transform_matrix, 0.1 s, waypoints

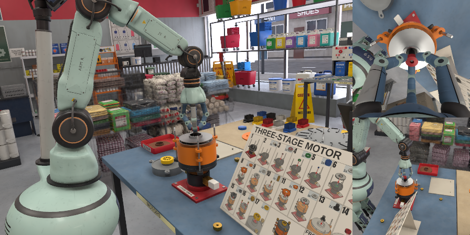R 373 -85 1046, 0 0 -100, 40 -92 0, 21, tips 0 -17 146, 18 9 146, -15 10 146. Base. Camera -186 -898 1327, 50 83 -24, 85 -53 -8
matrix: 0.916 0.401 -0.002 0.373 0.401 -0.916 0.003 -0.085 -0.001 -0.004 -1.000 1.046; gripper: 0.021; thumb: 0.000 -0.017 0.146; index: 0.018 0.009 0.146; middle: -0.015 0.010 0.146
base: 0.000 0.000 0.000

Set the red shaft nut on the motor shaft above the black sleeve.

matrix: 0.850 -0.527 0.002 0.375 -0.527 -0.850 0.003 -0.084 -0.001 -0.004 -1.000 1.045; gripper: 0.006; thumb: 0.000 -0.002 0.139; index: -0.003 -0.001 0.135; middle: 0.004 -0.003 0.134
base: -0.001 0.000 0.000
